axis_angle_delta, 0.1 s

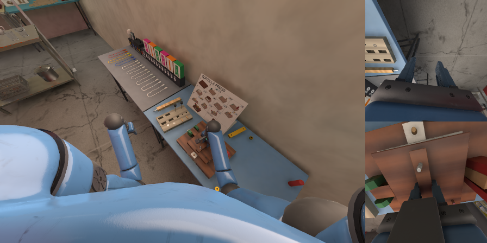R 444 -100 84, 0 0 -100, -67 -74 0, 30. L 384 381 197, 21 12 -97, -48 88 1, 52. Base. Camera 100 10 870, 53 8 -84, 16 -99 0

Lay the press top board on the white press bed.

right position: 0.1 0.1 0.1; rotation: 0.23 -0.03 0.97 0.3; gripper: 0.0
left position: -0.1 0.0 0.0
base: 0.0 0.0 0.0
